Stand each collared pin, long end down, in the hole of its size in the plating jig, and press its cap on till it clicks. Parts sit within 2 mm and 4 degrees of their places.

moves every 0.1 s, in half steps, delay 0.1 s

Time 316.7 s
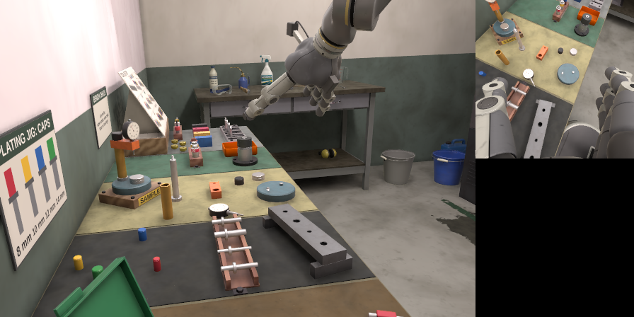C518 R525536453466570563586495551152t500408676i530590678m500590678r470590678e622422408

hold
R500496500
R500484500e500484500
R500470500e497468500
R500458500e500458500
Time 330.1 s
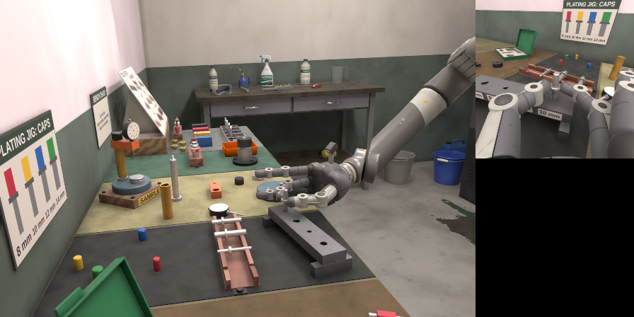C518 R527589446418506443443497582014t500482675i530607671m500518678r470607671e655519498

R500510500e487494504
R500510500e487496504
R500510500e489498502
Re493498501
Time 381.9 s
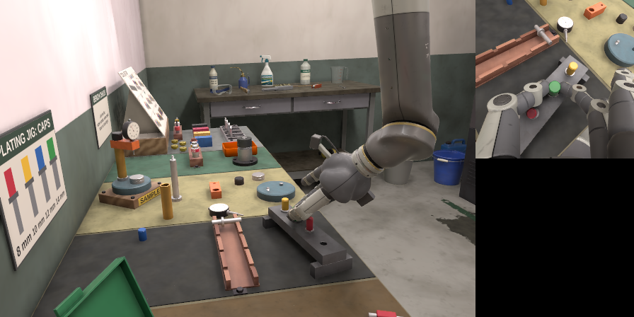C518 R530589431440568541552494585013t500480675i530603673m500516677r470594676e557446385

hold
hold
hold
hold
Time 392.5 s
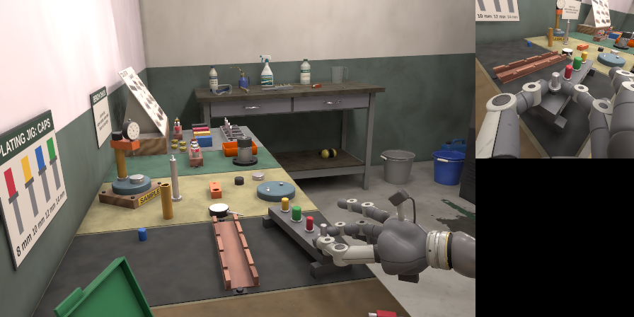C518 R540593405422519560561497579020t500477676i530596676m500520678r470595676e575486337

Rt500495500i500508496m500505500r500508496
Rt500495500i500517490m500505500r500517491
R500486500t500497500i500521487r500523486
R500468500i500519487r500519487
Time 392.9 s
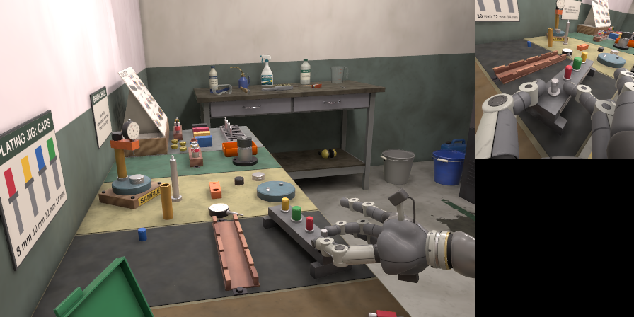C518 R540592405422519560561497579029t500473675i530606671m500525678r470606671e575486337

R491452503497506497500i500514490
R476442506495514494500t500500501i500508493r500508493e472404546
R451444513492522491500i500504496e456392579
R430454522491526487500i500503497r500504497
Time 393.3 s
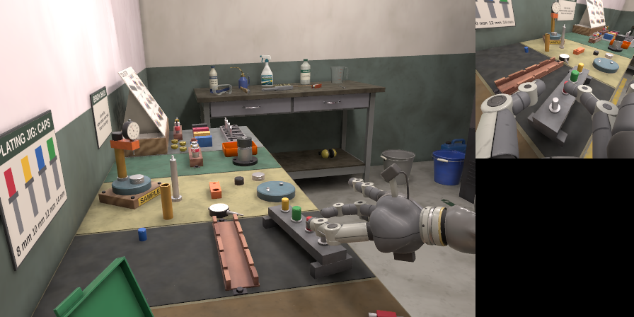C518 R537581406427523565566497575031t500472676i530621660m500526678r470622660e572472342

R414466525488526487500
R404474529489524488500i500505496r500501499
R400482531490520490500i500505496e469458592
R400488531489514491500
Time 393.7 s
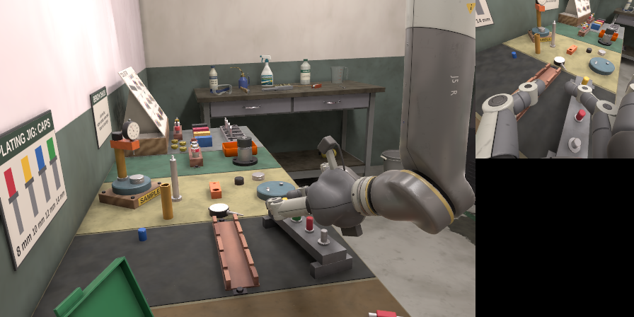C518 R517574412444534575579496561031t500472676i530623659m500526678r470624657e563453363

R400494533489512491500i500501499
R400498531489510491500i500501499
R401504532488508493500e477508566
R401508532489506494500e475518564
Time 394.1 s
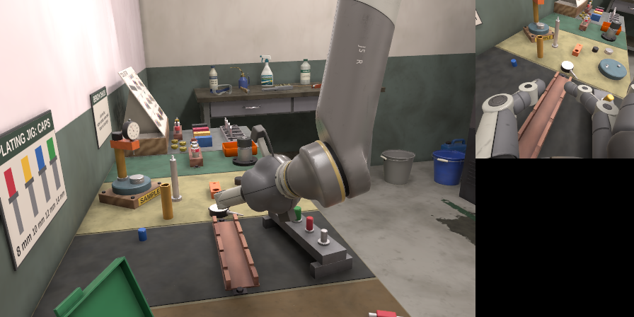C518 R495574419455544578585495553031t500472676i530623658m500526678r470624657e557450379

R403510534489504494500
R404514532488502493500
R403518531488500493500
R404524532488498493500
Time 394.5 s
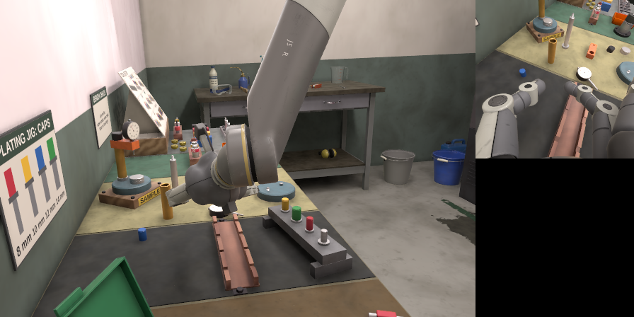C518 R475576426460552576587494549031t500472676i530623658m500526678r470624657e552456392

R406530531488496493500
R409536528488496493500
R416546527486492491500
R426556526483488491500
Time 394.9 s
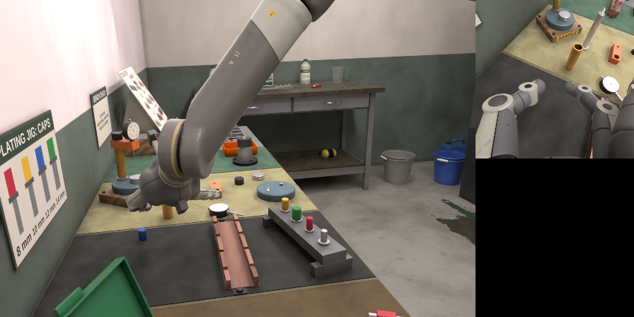C518 R454582433464561571586493550031t500472676i530623658m500526678r470624657e547471402

R448554518486490494500
R474546508492492497500
R493530498
R500514494
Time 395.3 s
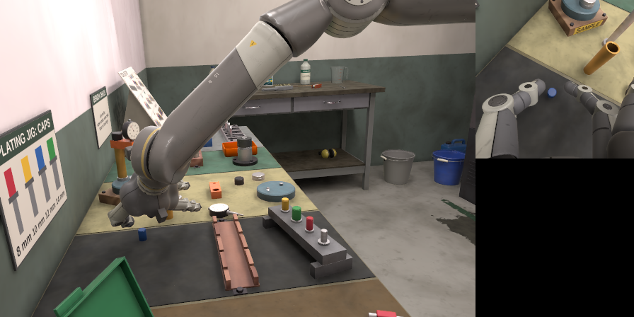C518 R442594437464569563583492556031t500472676i530623658m500526678r470624657e545487409

hold
hold
hold
hold
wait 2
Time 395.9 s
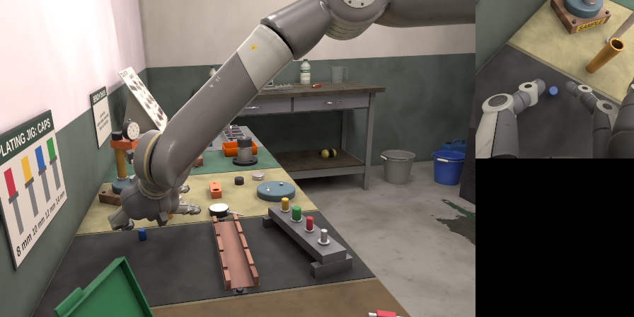C518 R442595437463569562582493557031t500472676i530623658m500526678r470624657e545488409

hold
R501516499t500506500m500495500
R501532499500500497500
R500534500t500506500m500495500
R500526500t500506500m500495500
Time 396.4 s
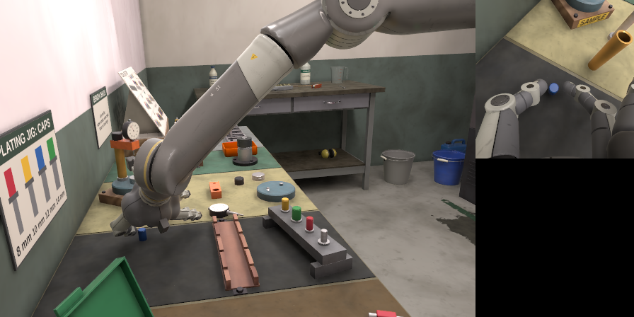C518 R442599436464570562582492557023t500476676i530623658m500522678r470624657e545491409

Rt500506500m500495500
R501504501t500506500m500495500
Rt500501500m500499500
Rt500510496i500499500m500485494r500497503
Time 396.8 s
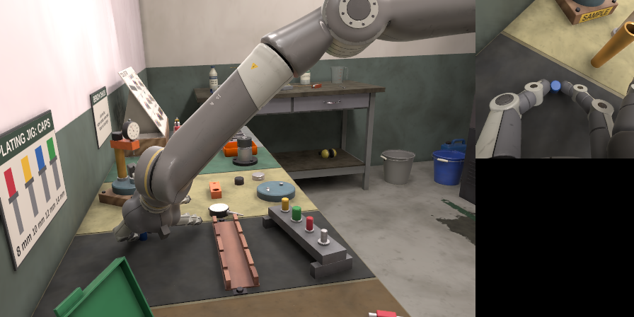C518 R442602436464570562582492557015t500481677i530623658m500519679r470624657e545495408

Rt500519491i500496503m500471485r500493506
Rt500526486i500493506m500461478r500493506
R499498501t500525487i500493505r500492506
Ri500495504m500463480r500492506
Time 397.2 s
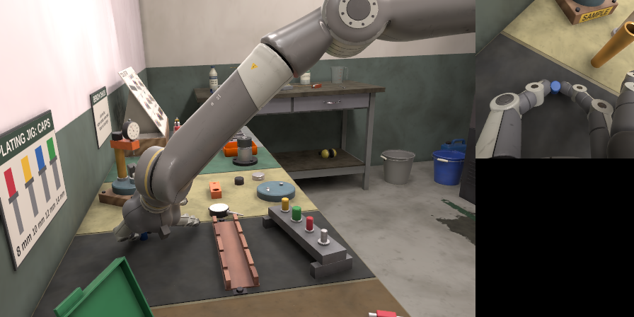C518 R442602437464570562582492557011t500483675i530615665m500517677r470618662e545495408

Ri500495503r500492506
Ri500494504r500492505
Rr500492505
Ri500494504m500462480r500492505
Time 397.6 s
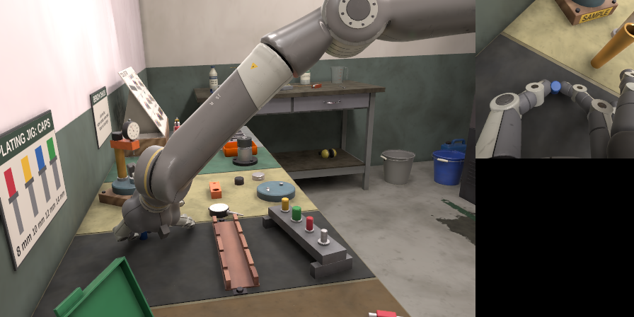C518 R442602437464570562582492557011t500483675i530609670m500517677r470609669e545495408

R500490500r500492505
R501470499r500492504
R520454492500504500500
R552450482500508500500
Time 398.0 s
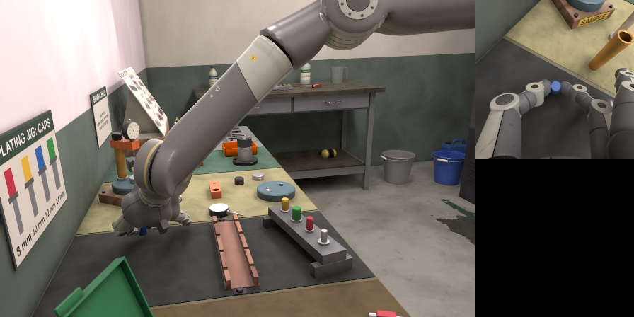C518 R442599437464569562582492557011t500483675i530604673m500517677r470601674e545492409

R576452473500508500500i500501499r500496502
R590458470e513398493
R596466471e519406491
R596472471i500498501e522418485
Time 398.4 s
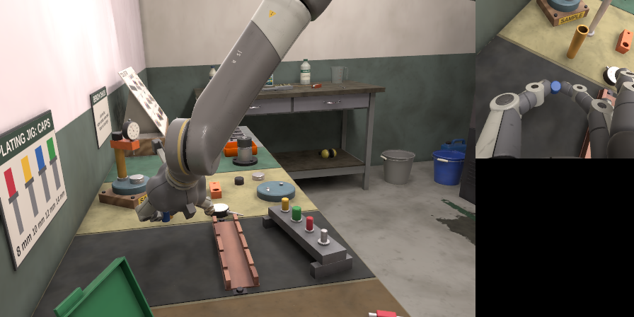C518 R460587431466569563584493553011t500483675i530604672m500517677r470595676e547470407

R597474469501500499500e525424480
R597476466501498499500i500496502e526430478
R600480467500496497500
R602482468500494497500
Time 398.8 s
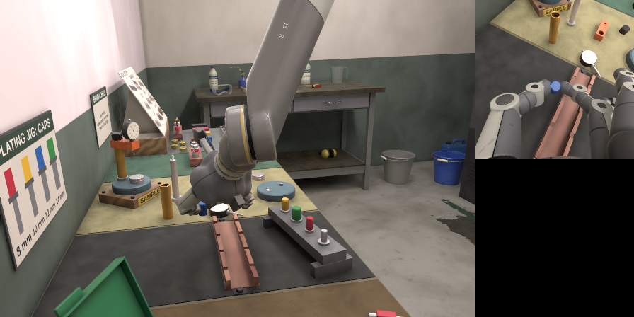C518 R481582424464569563583493555011t500483675i530601674m500517677r470594677e552452404

R600484469501492499500i500497501
R599486468501490499500e528452480
R602488468500488497500
R600488469499486499500i500497501
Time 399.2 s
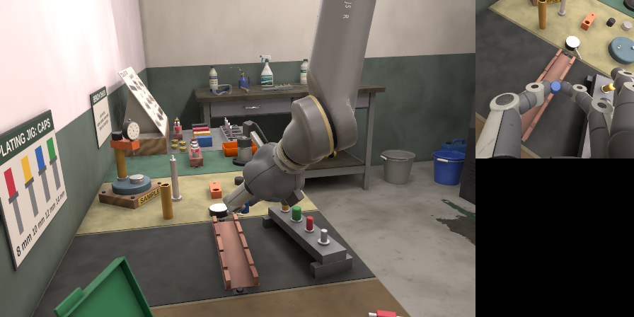C518 R504578417460569560578492562011t500483675i530598675m500517677r470594677e559439398

R600492469500484500500
R602496468501480499500e518480475
R597502472501476499500e512490481
R587508476500470500500e503500480
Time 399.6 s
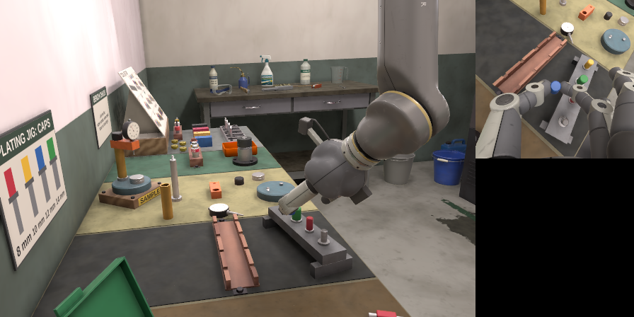C518 R523576411453569554570492571011t500483675i530595676m500517677r470594677e565432393

R567516481500470500500
R544522489500478500500
R523520495500486497500
R507510499
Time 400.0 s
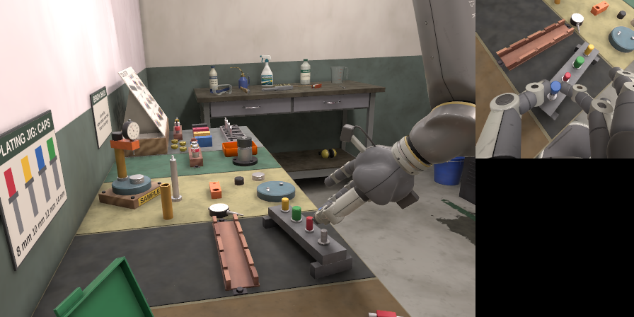C518 R539580406442569543553492585011t500483675i530595676m500517677r470594677e564435389

R503502500500500500500
hold
hold
R499502501
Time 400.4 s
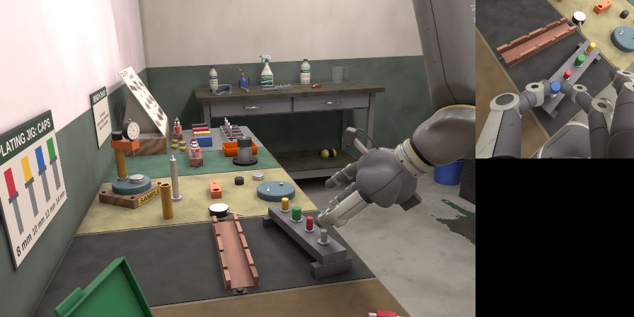C518 R540580406441569542552492585011t500483675i530595676m500517677r470594677e563436388

R497506500497500500500
R499510499
R499510499
R499510499499500501500
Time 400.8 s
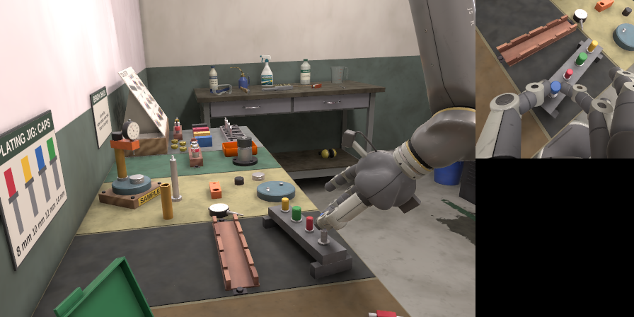C518 R539582406442570541552493585011t500483675i530595676m500517677r470594677e562437389

R500510500
R500510500
R500510500
R500510500
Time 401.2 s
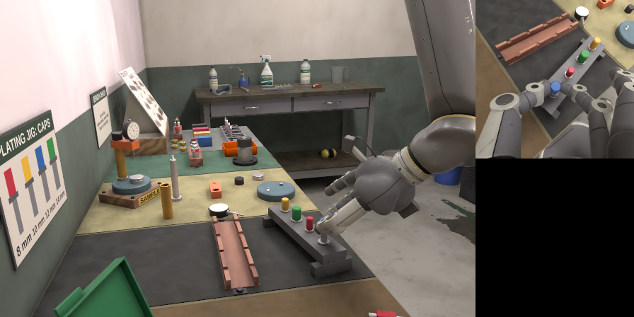C518 R539584406441570541552494585011t500483675i530595676m500517677r470594677e561439388

R500510500
R500510500
R501510499
R501510499
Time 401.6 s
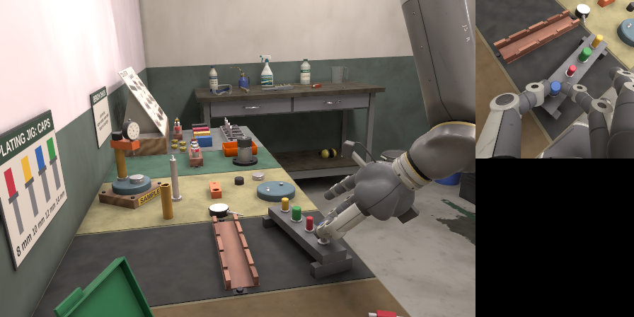C518 R539587406441570541552494585011t500483675i530595676m500517677r470594677e559442388

R500510500
R500510500
R500510500
R500510500
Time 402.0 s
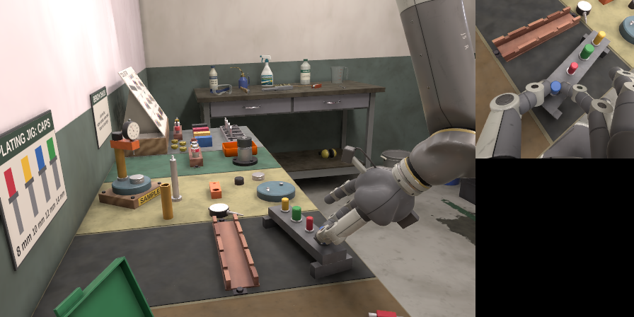C518 R539589406441570541552494585011t500483675i530595676m500517677r470594677e558445387

R501514501
R500516500
R500500500
hold
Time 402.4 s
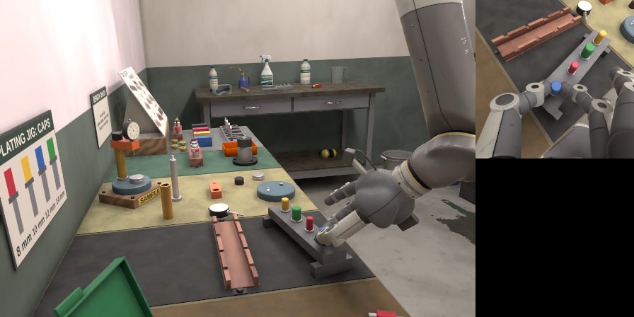C518 R539589406441569541552494585010t500484675i530595676m500517677r470594677e557446386

hold
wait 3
R501500501t500515494m500476490
Rt500503499m500495499
Rt500499500m500501500
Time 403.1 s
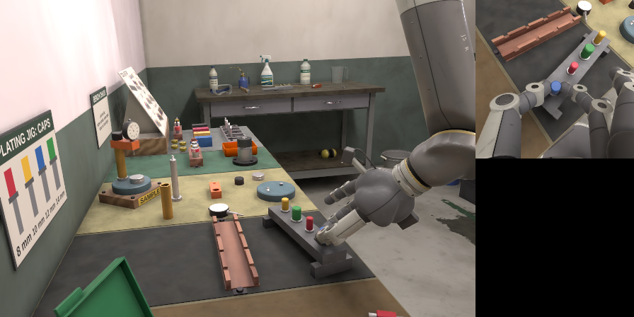C518 R539589406441570541552494585011t500483675i530595676m500518678r470594677e558445387

R500500500t500498500m500502500
Rt500497500m500503500
Rt500494500i500505497m500505500r500506497
Rt500495500i500515492m500502500r500517491
R500488500t500490500i500520489m500508500r500517491
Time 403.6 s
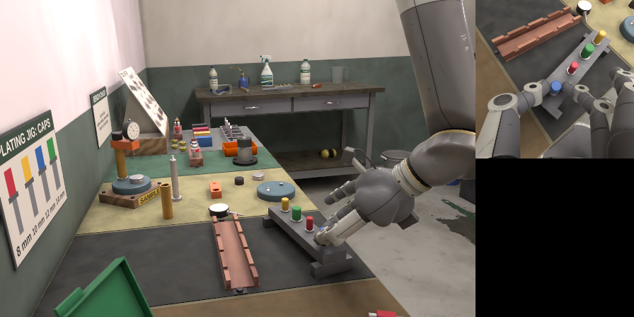C518 R539589406441570541552494585019t500480675i530596676m500522678r470595676e558445387

R500470500t500490500i500519488m500507500r500519487
R496450501i500514489m500507500r500512491
R490430501i500510492r500510492
R477420499r500508493
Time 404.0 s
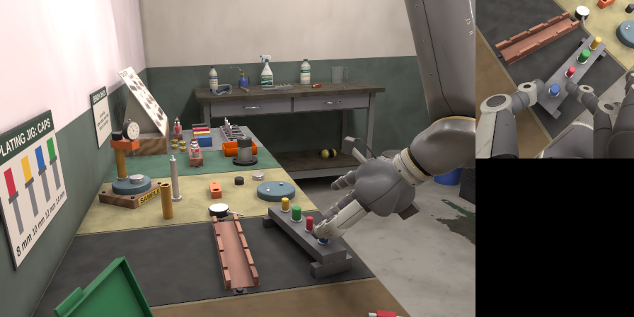C518 R539583406441570541552494585036t500470675i530617663m500529678r470616664e562438388

R465422500i500504497e560418532
R465436500
R473454501
R483474499r500501499
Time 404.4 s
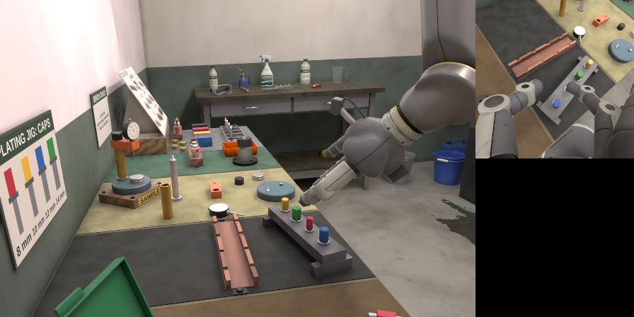C518 R533566406441570541552494585040t500468675i530624658m500531678r470623658e574420394

hold
R499498501
hold
hold
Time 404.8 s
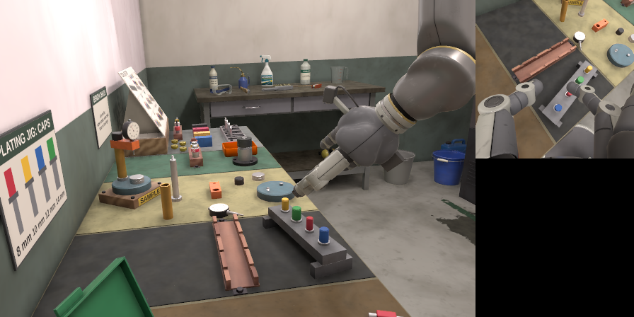C518 R530563406441570541552494585040t500468675i530624657m500531678r470624657e577417395

hold
hold
hold
hold
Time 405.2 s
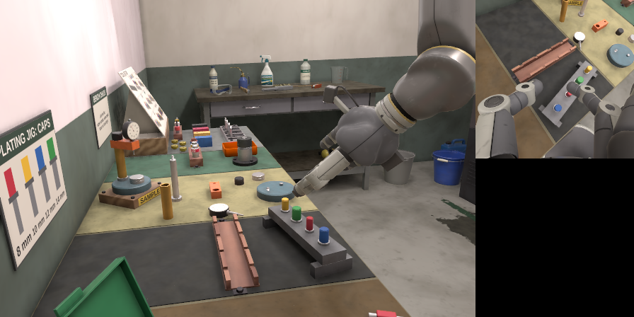C518 R530563406441570541552494585040t500468675i530624657m500531678r470624657e577417395

hold
hold
hold
hold
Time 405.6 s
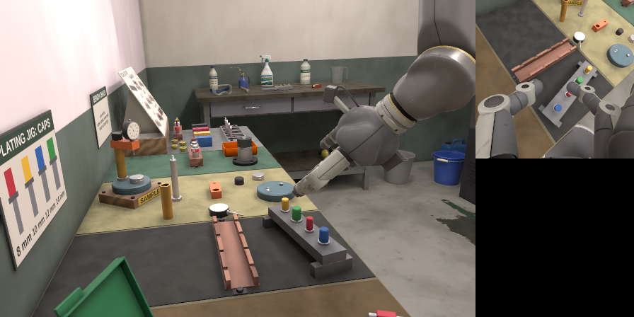C518 R530563406441570541552494585040t500468675i530624657m500531678r470624657e577417395

done
